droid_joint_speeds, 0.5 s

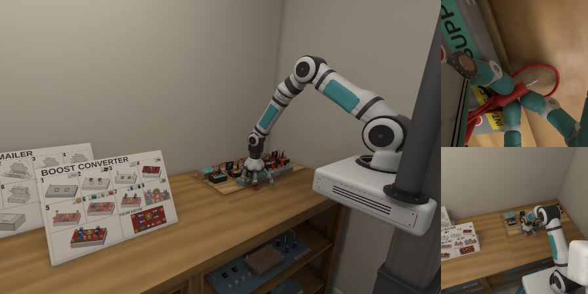R joints -1 52 97 -13 26 -96, 629 -15 34, 10 -10 -99, -32 94 -13, 10, tips 0 -14 133, 102 -33 138, 8 11 132, -9 8 129, -102 -33 138. Torso joints 814. Base. Camera -201 865 570, 76 -59 -28, -61 -79 4

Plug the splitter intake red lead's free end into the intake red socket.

[-0.02, -0.31, 0.12, 0.05, 0.19, 0.02, 0.94, 0.000, 0.000, 0.000, 0.000, 0.000, 0.000, 0.000, 0.000, 0.000, 0.000, 0.000, 0.000, 0.000, 0.000, 0.000, 0.001, 0.000, 0.000, 0.000]
